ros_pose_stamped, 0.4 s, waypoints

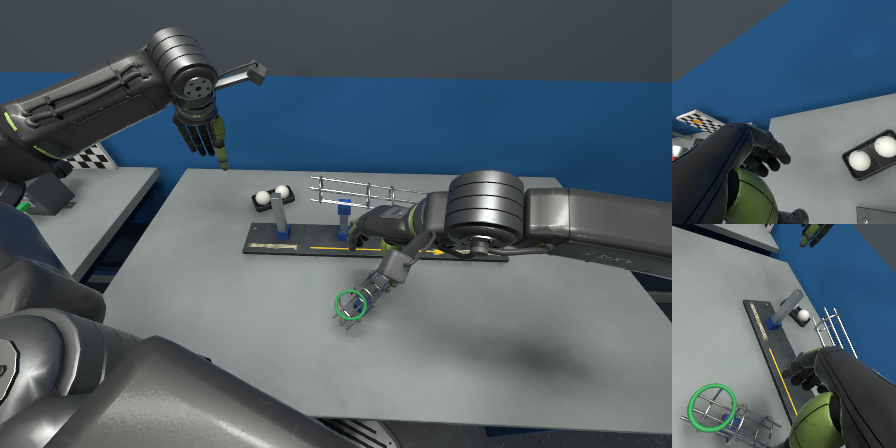R 348 76 1004, -2 1 -100, 45 89 0, 79, tips 15 0 124, 21 94 126, 4 94 125, -12 95 122, -27 94 108. L 428 450 1062, -6 0 -100, -58 -82 4, 51, tips 15 -14 124, 22 -79 126, 4 -80 126, -13 -79 121, -27 -82 109. Base. Camera 94 34 1386, 60 27 -75, 40 -91 0
right_pose: {position: {x: 0.3478, y: 0.0763, z: 1.0038}, orientation: {x: -0.233, y: -0.972, z: -0.001, w: 0.013}}
right_gripper: {position: 0.0789}
right_thumb: {thumb_x: 0.0151, thumb_y: -0.0001, thumb_z: 0.1245}
right_index: {index_x: 0.0207, index_y: 0.0940, index_z: 0.1255}
right_middle: {middle_x: 0.0039, middle_y: 0.0937, middle_z: 0.1255}
right_ring: {ring_x: -0.0123, ring_y: 0.0945, ring_z: 0.1216}
right_little: {little_x: -0.0273, little_y: 0.0936, little_z: 0.1076}
left_pose: {position: {x: 0.4275, y: 0.4500, z: 1.0622}, orientation: {x: 0.953, y: -0.302, z: -0.027, w: 0.011}}
left_gripper: {position: 0.0508}
left_thumb: {thumb_x: 0.0153, thumb_y: -0.0137, thumb_z: 0.1243}
left_index: {index_x: 0.0215, index_y: -0.0792, index_z: 0.1258}
left_middle: {middle_x: 0.0041, middle_y: -0.0799, middle_z: 0.1257}
left_ring: {ring_x: -0.0126, ring_y: -0.0795, ring_z: 0.1215}
left_little: {little_x: -0.0274, little_y: -0.0818, little_z: 0.1092}
base: {forward: 0.0000, left: 0.0000, turn_left: 0.000}

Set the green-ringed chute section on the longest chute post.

right_pose: {position: {x: 0.3290, y: 0.0780, z: 0.9588}, orientation: {x: -0.176, y: -0.984, z: -0.002, w: 0.020}}
right_gripper: {position: 0.0792}
right_thumb: {thumb_x: 0.0151, thumb_y: -0.0008, thumb_z: 0.1245}
right_index: {index_x: 0.0207, index_y: 0.0944, index_z: 0.1260}
right_little: {little_x: -0.0276, little_y: 0.0957, little_z: 0.1065}
left_pose: {position: {x: 0.4276, y: 0.4500, z: 1.0622}, orientation: {x: 0.953, y: -0.302, z: -0.027, w: 0.011}}
left_gripper: {position: 0.0513}
left_thumb: {thumb_x: 0.0154, thumb_y: -0.0138, thumb_z: 0.1243}
left_index: {index_x: 0.0216, index_y: -0.0799, index_z: 0.1257}
left_middle: {middle_x: 0.0041, middle_y: -0.0804, middle_z: 0.1256}
left_ring: {ring_x: -0.0126, ring_y: -0.0796, ring_z: 0.1215}
left_little: {little_x: -0.0281, little_y: -0.0811, little_z: 0.1091}
